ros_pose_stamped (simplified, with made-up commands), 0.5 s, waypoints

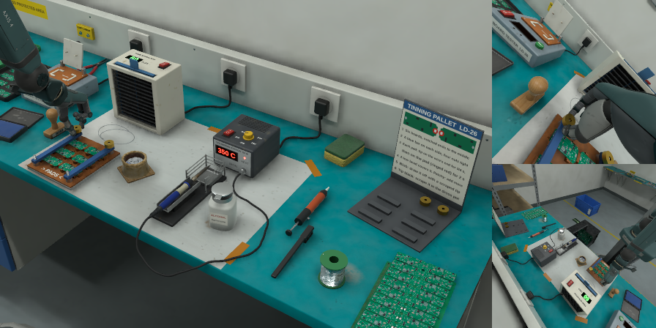R 467 185 48, 0 0 -100, 92 38 0, 9, tips 13 30 124, 17 63 125, 7 45 75. Base. Camera 39 -1150 917, 47 65 -60, 81 -59 0
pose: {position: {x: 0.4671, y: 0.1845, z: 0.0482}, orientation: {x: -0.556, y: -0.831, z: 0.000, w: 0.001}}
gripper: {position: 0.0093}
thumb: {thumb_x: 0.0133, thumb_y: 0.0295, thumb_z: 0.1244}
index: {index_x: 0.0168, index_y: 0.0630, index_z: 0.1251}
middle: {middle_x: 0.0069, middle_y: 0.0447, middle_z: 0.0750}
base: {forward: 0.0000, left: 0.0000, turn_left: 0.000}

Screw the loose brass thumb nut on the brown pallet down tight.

pose: {position: {x: 0.4670, y: 0.1844, z: 0.0489}, orientation: {x: -0.557, y: -0.831, z: 0.001, w: 0.000}}
gripper: {position: 0.0166}
thumb: {thumb_x: 0.0080, thumb_y: 0.0252, thumb_z: 0.1244}
index: {index_x: 0.0221, index_y: 0.0667, index_z: 0.1252}
middle: {middle_x: 0.0069, middle_y: 0.0438, middle_z: 0.0741}
base: {forward: -0.0001, left: 0.0000, turn_left: -0.001}
